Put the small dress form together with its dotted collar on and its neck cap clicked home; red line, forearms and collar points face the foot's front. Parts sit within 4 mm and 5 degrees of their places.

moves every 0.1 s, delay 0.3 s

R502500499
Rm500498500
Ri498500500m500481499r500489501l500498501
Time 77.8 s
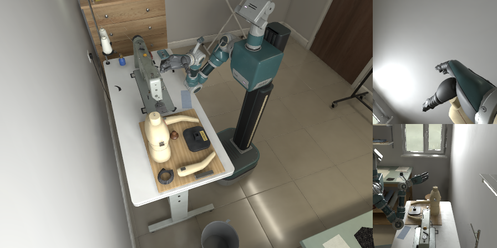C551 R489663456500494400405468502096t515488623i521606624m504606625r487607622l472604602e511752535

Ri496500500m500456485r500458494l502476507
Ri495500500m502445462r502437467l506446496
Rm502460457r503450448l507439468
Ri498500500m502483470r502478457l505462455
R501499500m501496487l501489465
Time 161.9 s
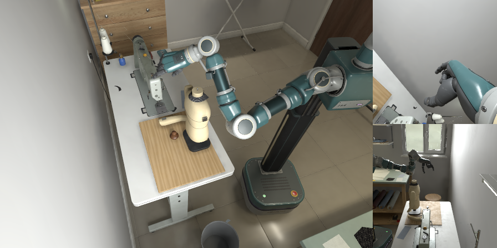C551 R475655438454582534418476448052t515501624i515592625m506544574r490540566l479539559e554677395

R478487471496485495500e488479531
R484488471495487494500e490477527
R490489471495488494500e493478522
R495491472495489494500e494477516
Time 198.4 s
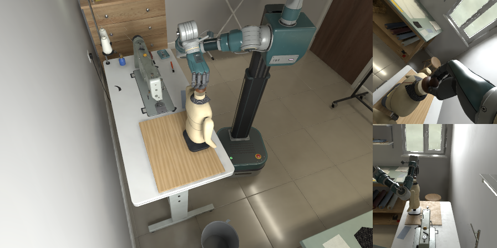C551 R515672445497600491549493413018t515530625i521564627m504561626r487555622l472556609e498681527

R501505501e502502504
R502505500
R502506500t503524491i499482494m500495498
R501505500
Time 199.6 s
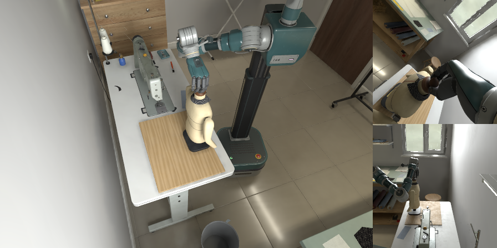C551 R515677445497599489549492413018t514530625i522564627m504561626r487555622l472556609e500683531

Rt505534485
R499511499
R499507499t505533486
R500503499
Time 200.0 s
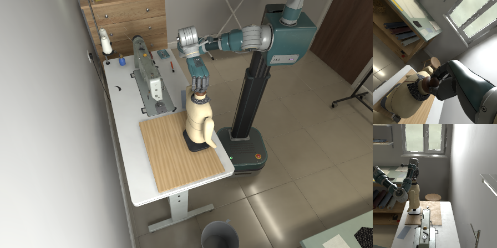C551 R515678445497599489548491413017t514530625i522564626m504562625r487555622l472556609e501684531

R501499500
R502497500t504532487m501492497
R502496500
Rt504530488i497479493
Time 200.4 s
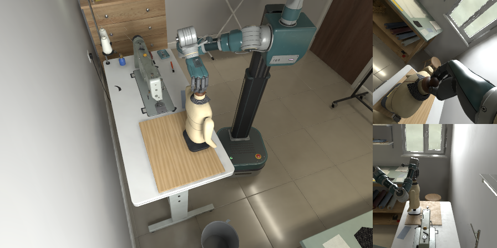C551 R515678445498599490548492413017t514530625i522564626m503561625r487555622l472556609e500684531

R502495501t504529489i497480493m501493497
Rt504528489
Rt503527490i499481494
Rt503526490
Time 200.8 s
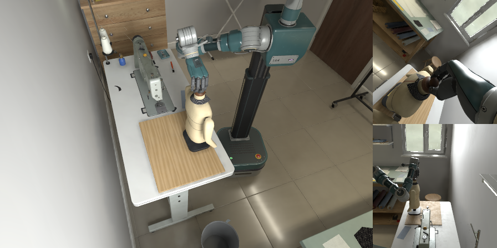C551 R515677445497600491549493413017t514531625i522564627m503561625r487555622l472556609e500683530

Rm501494497
Rt502525491i499482494
hold
hold
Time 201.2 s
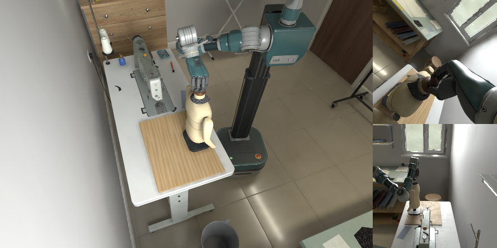C551 R515677445497600491549493413017t515531625i522564627m504561625r487555622l472556609e500683530

Rt503525491
Ri497483494
hold
R502498501500502500500t504526491
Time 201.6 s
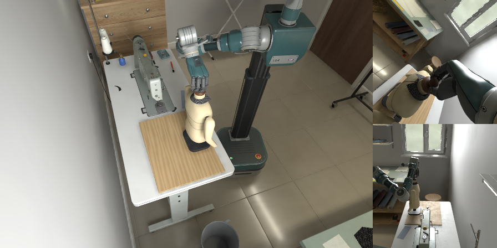C551 R515677445497600491549493413017t514530625i523563627m504561625r487555622l472556609e500683530

R502498501500503500500
R502498501500503500500
R501498500500503500500
R501500500
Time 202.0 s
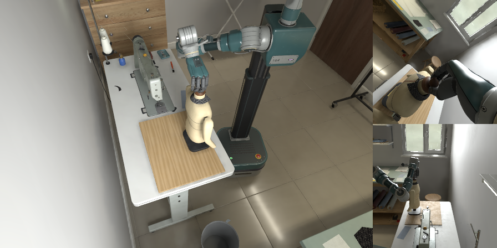C551 R515677445497600491547493412017t514530625i522564627m504561625r487555622l472556609e500683530

R502501500
R502501501
hold
hold
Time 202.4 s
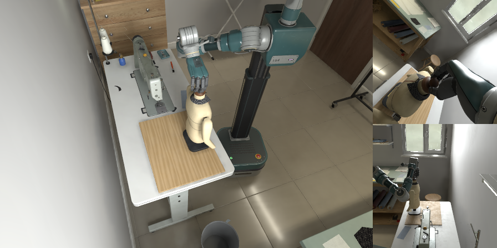C551 R515677445497600491544494411017t514530625i522564627m504561625r487555622l472556609e500683530

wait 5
R501500500499499500500
R501500500499497500500
R501500500500496500500
R502500500500497500500
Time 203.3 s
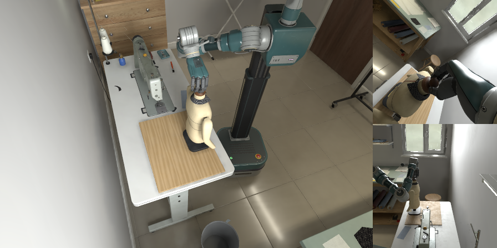C551 R515677445497600491544494411017t514530625i522564627m504561625r487555622l472556609e500683531

hold
hold
Rt502519494i499486496m500496498
hold
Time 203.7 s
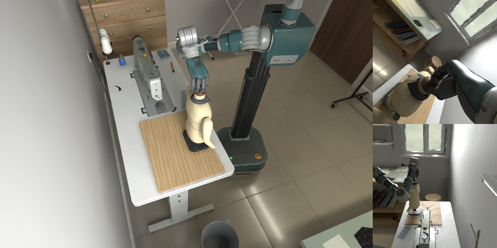C551 R515677445497600491548493413017t515530625i521564627m504561625r487555622l472556609e500683530

Rt501515496i500489497m500497499
R501500500500497500500t500505499i500496499m500499500
R501500500500495500500t500499500i499500500m500501500r500501500l500501500
Rt500499500i499501500r500502500l500502500
R501500500t500498500i499502500m501502500r500503500l500503500
Rt500498500i500503500m501503500r500503500l500503500
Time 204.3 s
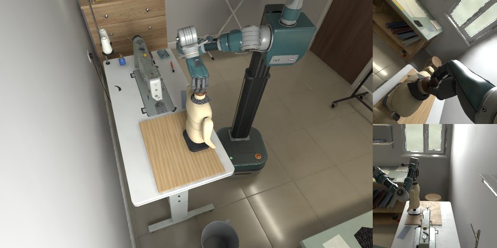C551 R515677445497600491549494413018t515530625i522564627m504561626r487555622l472556609e500683530

Rt500494499i500505499m500506499r500507500l500507500
Rt501489499i500508499m500511500r500514500l499513500
R501499500t501485499i500511499m500514500r500518500l500517500
R502495501t500485500i500514499m500516500r500520500l499519500
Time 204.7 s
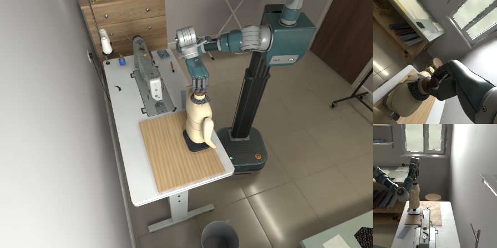C551 R515677445498600491552493415022t514528625i521567627m504564626r487558622l472559609e500683530

R502489501500501500500t500488500i500513500m500514500l501516500
R504481503500502500500r500511500l502509500e496491496
R507475506500502500500i500504500
R513472513500502501500m500501500l500502499
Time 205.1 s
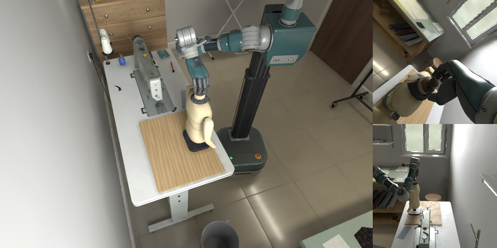C551 R515677445498600491552493415051t515513624i521579626m504579625r487577622l471578610e500683529

R518473518500502500500
R521478521500502500500
R520485521
R515492516
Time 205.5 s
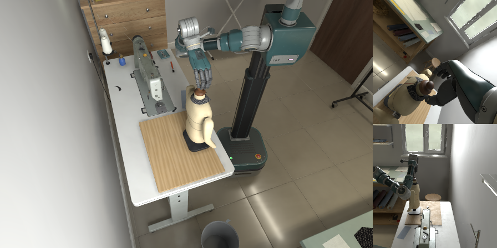C551 R517667448497600491550493413066t515506624i521587626m504588625r487588622l473587610e498679527

R509496509
R505498503
hold
hold
